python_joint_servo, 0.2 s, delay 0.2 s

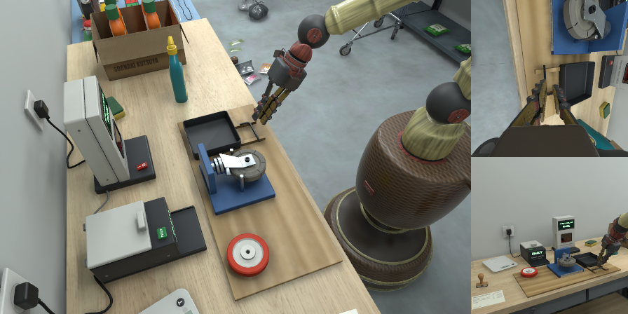R joints 21 -16 40 94 18 34 -122, 597 -160 84, 51 -1 -86, 86 -1 51, 14. Torso joints 48. Camera 890 508 754, -19 -61 -77, -94 33 -3
arm.servo_j([0.358, -0.282, 0.704, 1.634, 0.311, 0.601, -2.135])
arm.gripper.move(0.014)
torso.move(0.048)

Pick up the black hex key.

arm.servo_j([0.352, -0.263, 0.744, 1.643, 0.344, 0.537, -2.175])
